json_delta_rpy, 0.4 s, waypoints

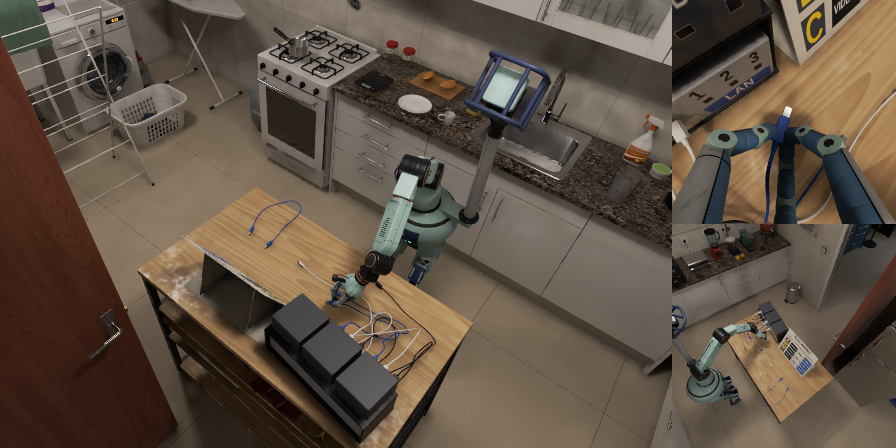R 641 58 99, 39 -37 -84, -90 -36 -26, 6, tips 0 -18 146, 5 4 145, -4 6 141. Base. Camera 1480 641 1574, -56 -41 -72, -64 77 6

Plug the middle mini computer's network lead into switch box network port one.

{"arm": {"position": {"x": 2.9, "y": 10.1, "z": 2.6}, "rotation": {"roll": 11.3, "pitch": -8.6, "yaw": 9.3}, "grip": 0.08, "thumb": {"thumb_x": -1.0, "thumb_y": 24.7, "thumb_z": -13.8}, "index": {"index_x": -22.0, "index_y": -19.0, "index_z": -20.0}, "middle": {"middle_x": 16.6, "middle_y": -13.0, "middle_z": -13.9}}, "base": {"forward": -0.1, "left": 0.0, "turn_left": 0.0}}
